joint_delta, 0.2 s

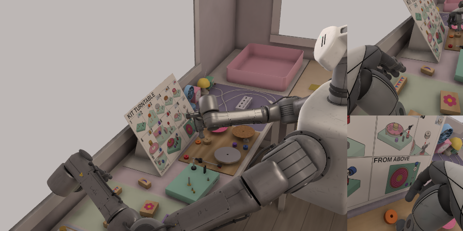R joints 38 35 -46 90 15 -91 89, 705 -276 55, 0 2 -100, 74 -67 -1, 20, tips 16 25 122, 17 76 124, 7 47 80, -11 43 71. L joints 40 49 -18 77 98 -79 -17, 676 313 166, -29 -42 -86, -74 67 -7, 104, tips 9 10 133, 25 -112 135, 7 -113 135, -11 -113 131. Torso joints 737. Base. Camera -202 1037 1114, 53 -67 -51, -80 -60 -5

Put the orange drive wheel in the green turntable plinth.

R504491494488488492510500t500500500i500500500m500500500r500500501 L500500500501500500500500 B500500500
